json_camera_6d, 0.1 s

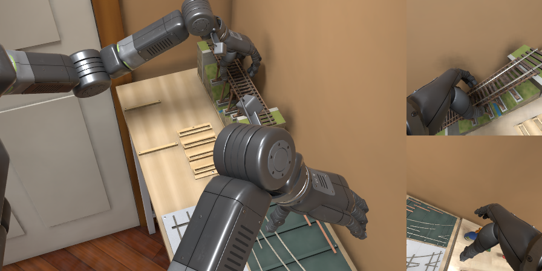R 159 125 686, 1 65 76, 99 -12 10, 96, tips 15 -12 123, 21 106 124, 4 106 125, -13 107 122, -28 104 102. L 94 -163 1224, 1 65 76, -95 24 -20, 58, tips 15 -9 124, 23 -81 126, 7 -81 126, -10 -42 56, -22 -42 51. Base. Camera 964, -1 -65 -76
{"right": {"position": [0.159, 0.125, 0.686], "rotation": [-0.153, -0.748, 0.645, 0.988, -0.120, 0.096], "gripper": 0.096, "thumb": [0.015, -0.012, 0.123], "index": [0.021, 0.106, 0.124], "middle": [0.004, 0.106, 0.125], "ring": [-0.013, 0.107, 0.122], "little": [-0.028, 0.104, 0.102]}, "left": {"position": [0.094, -0.163, 1.224], "rotation": [0.313, 0.720, -0.619, -0.950, 0.244, -0.197], "gripper": 0.058, "thumb": [0.015, -0.009, 0.124], "index": [0.023, -0.081, 0.126], "middle": [0.007, -0.081, 0.126], "ring": [-0.010, -0.042, 0.056], "little": [-0.022, -0.042, 0.051]}, "base": [0.000, 0.000, 0.000]}

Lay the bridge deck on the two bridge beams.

{"right": {"position": [0.159, 0.125, 0.686], "rotation": [-0.153, -0.749, 0.644, 0.988, -0.120, 0.096], "gripper": 0.096, "thumb": [0.015, -0.012, 0.123], "index": [0.021, 0.106, 0.124], "middle": [0.004, 0.106, 0.125], "ring": [-0.013, 0.107, 0.122], "little": [-0.028, 0.104, 0.102]}, "left": {"position": [0.088, -0.177, 1.205], "rotation": [0.313, 0.720, -0.619, -0.950, 0.244, -0.197], "gripper": 0.067, "thumb": [0.015, -0.003, 0.124], "index": [0.023, -0.089, 0.126], "middle": [0.007, -0.088, 0.126], "ring": [-0.011, -0.042, 0.057], "little": [-0.021, -0.041, 0.051]}, "base": [0.000, 0.000, 0.000]}
